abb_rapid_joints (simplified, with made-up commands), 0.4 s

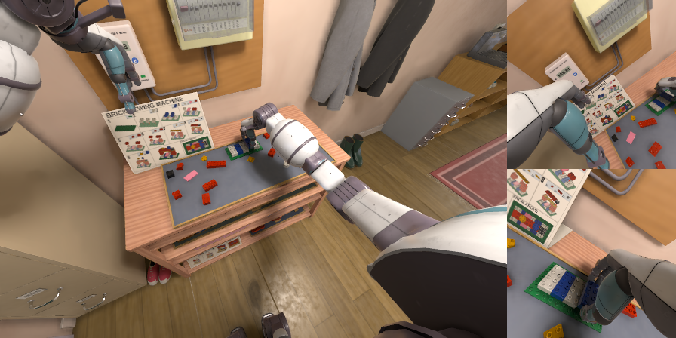R joints 50 26 -27 80 29 -66 14, 839 -241 831, -2 3 -100, 99 12 -1, 57, tips 21 20 153, 33 97 155, 8 97 154. L joints 87 39 -49 115 52 -105 55, 688 129 1249, 0 0 -100, -100 0 0, 119, tips 22 14 152, 30 -130 154, 6 -130 154. Torso joints 528. Camera 150 -25 1497, 59 -21 -78, -33 -94 0
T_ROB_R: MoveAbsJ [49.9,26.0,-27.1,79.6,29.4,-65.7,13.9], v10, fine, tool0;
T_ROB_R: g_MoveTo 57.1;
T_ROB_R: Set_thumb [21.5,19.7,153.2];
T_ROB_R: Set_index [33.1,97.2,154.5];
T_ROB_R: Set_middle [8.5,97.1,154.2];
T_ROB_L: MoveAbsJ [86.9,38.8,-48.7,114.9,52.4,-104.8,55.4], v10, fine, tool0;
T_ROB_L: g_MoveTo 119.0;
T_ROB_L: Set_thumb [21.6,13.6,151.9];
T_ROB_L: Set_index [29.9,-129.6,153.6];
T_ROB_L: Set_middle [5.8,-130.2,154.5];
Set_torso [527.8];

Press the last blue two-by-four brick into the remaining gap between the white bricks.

T_ROB_R: MoveAbsJ [49.8,25.9,-27.1,79.3,29.2,-65.3,13.8], v10, fine, tool0;
T_ROB_R: g_MoveTo 42.2;
T_ROB_R: Set_thumb [24.5,56.2,143.9];
T_ROB_R: Set_index [31.7,78.4,151.5];
T_ROB_R: Set_middle [8.0,78.5,149.3];
